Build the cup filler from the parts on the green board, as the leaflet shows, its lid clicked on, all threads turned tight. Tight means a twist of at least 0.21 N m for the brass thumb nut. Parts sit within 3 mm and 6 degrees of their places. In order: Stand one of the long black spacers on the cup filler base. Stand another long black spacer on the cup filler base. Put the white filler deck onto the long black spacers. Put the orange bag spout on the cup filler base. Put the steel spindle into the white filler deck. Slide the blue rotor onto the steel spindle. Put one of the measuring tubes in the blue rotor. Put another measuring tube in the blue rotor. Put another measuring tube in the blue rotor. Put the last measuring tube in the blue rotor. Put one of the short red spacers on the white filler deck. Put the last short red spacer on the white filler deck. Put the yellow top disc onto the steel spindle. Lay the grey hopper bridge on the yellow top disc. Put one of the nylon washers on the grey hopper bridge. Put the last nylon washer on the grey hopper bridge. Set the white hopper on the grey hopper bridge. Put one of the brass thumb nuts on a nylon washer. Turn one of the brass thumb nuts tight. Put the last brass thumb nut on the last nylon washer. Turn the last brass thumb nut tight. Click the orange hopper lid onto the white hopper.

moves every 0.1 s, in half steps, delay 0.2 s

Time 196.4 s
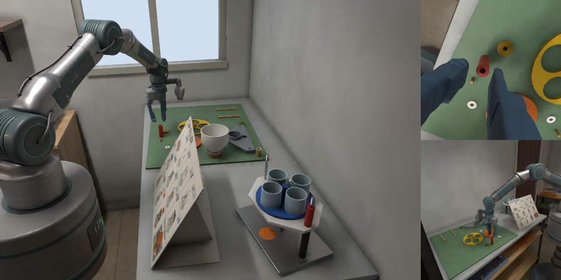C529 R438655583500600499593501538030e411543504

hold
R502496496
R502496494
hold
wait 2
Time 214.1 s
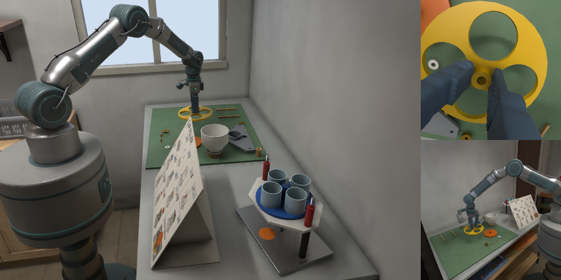C529 R478647599500600500486500599023e426532535

R546444386500496500500
R548454382500494500500
R549462379498494500500
R551468377498496500500
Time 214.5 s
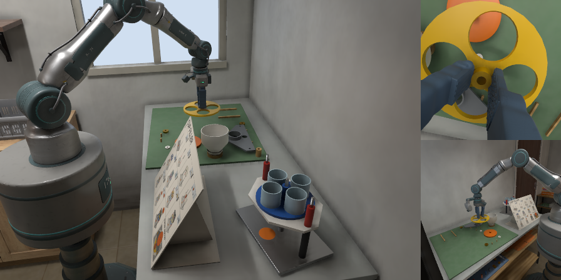C529 R488635576500600501482499598023e428519521

R553472378498496500500
R551474378498494500500
R550476378498494500500
R550476376498496500500
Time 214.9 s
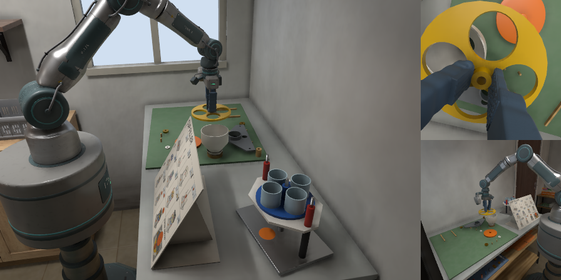C529 R499629551499600501478499598023e431512507

R552476377498496500500
R553474377498496500500
R552474377498494500500
R551474377500494500500
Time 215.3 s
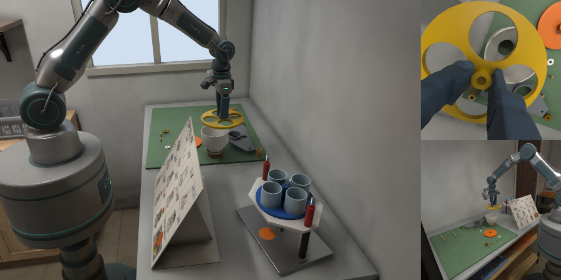C529 R510624525499600501475499597023e434510494

R550474379500496500500
R552476378498496499500
R553476378498496499500
R551476380498494499500
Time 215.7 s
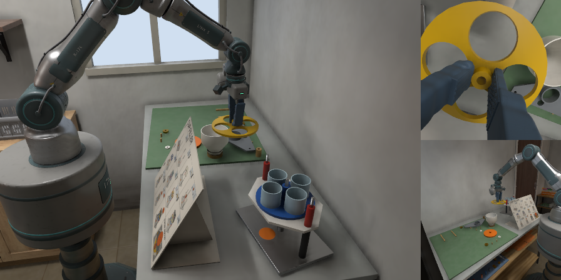C529 R521620500499600501471499596023e438510482

R550474379498494499500
R550476379498496499500
R551476380498496499500
R550476380498496499500
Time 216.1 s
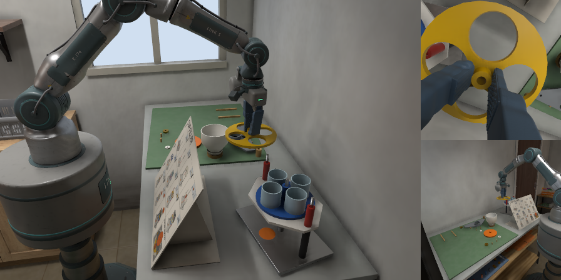C529 R532615474499600501468499595023e444515471

R551478380499494497500
R550486382499494497500
R548504385498496499500
R544524395498496499500
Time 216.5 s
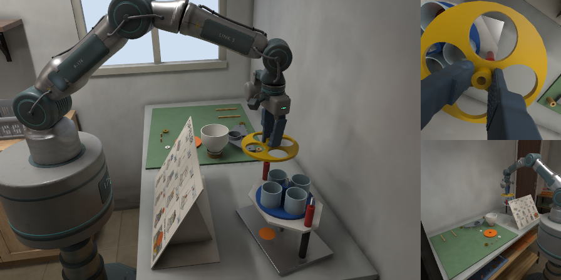C529 R544611449499600501464498593023e452524459

R531544428
R514550465
R503534493
R497514501
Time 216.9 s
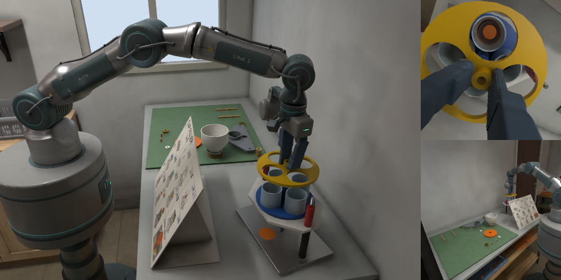C529 R551620432499600501462498592023e459538450

hold
hold
hold
hold
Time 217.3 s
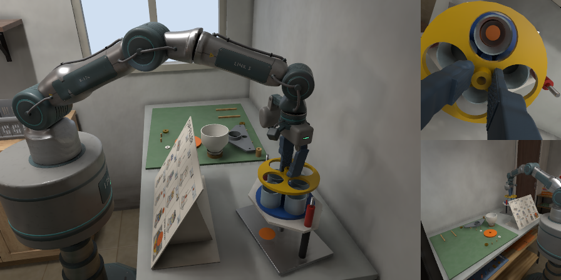C529 R551622432499600501462499592023e459538450

hold
R496496505
hold
R496496505
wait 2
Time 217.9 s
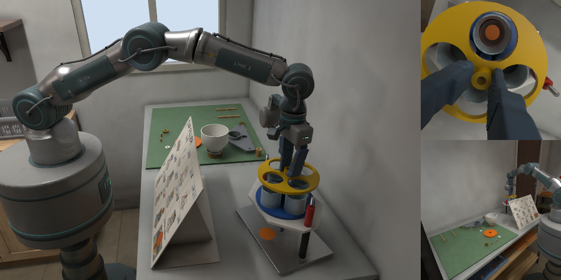C529 R551622433499600501462499592023e459538451

hold
R497498501
R496502500
R496504500
R496504500
R496506500
